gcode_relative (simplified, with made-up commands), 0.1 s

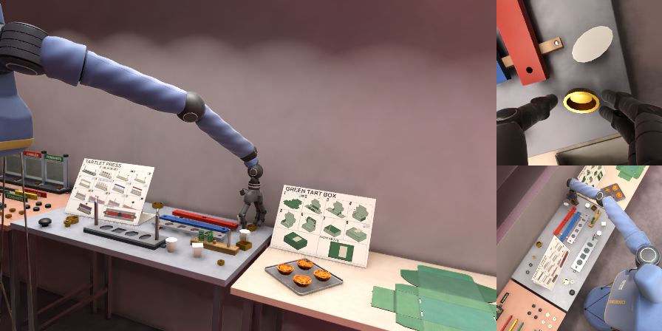R 775 -857 835, -1 0 -100, 85 -52 -1, 70, tips 0 -47 176, 15 45 178, -15 45 178. Base. Camera -900 -1172 1419, 96 20 -17, 22 -97 7

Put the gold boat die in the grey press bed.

G91 G1 X-0.4 Y0.1 Z-0.5 A0.0 B0.0 C0.0 S70.5
